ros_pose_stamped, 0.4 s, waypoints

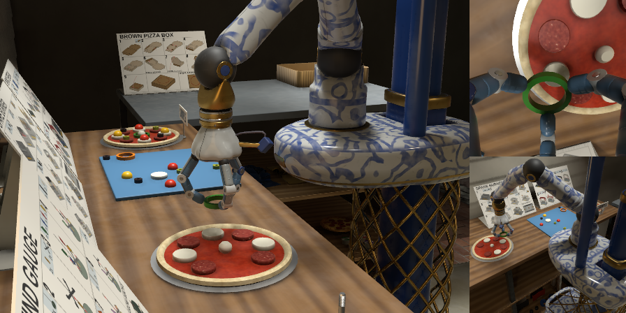R 454 284 75, 0 -2 -100, 83 55 -1, 47, tips 0 -32 135, 27 16 134, -27 16 135. Base. Camera 743 1281 459, -30 -91 -27, -95 31 -1
pose: {position: {x: 0.4545, y: 0.2838, z: 0.0751}, orientation: {x: 0.473, y: 0.881, z: -0.007, w: 0.003}}
gripper: {position: 0.0468}
thumb: {thumb_x: 0.0000, thumb_y: -0.0320, thumb_z: 0.1351}
index: {index_x: 0.0269, index_y: 0.0155, index_z: 0.1340}
middle: {middle_x: -0.0269, middle_y: 0.0157, middle_z: 0.1348}
base: {forward: 0.0000, left: 0.0000, turn_left: 0.000}

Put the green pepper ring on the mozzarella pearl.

pose: {position: {x: 0.4638, y: 0.3580, z: 0.0444}, orientation: {x: 0.493, y: 0.870, z: -0.003, w: 0.006}}
gripper: {position: 0.0316}
thumb: {thumb_x: 0.0000, thumb_y: -0.0271, thumb_z: 0.1337}
index: {index_x: 0.0215, index_y: 0.0123, index_z: 0.1316}
middle: {middle_x: -0.0216, middle_y: 0.0118, middle_z: 0.1326}
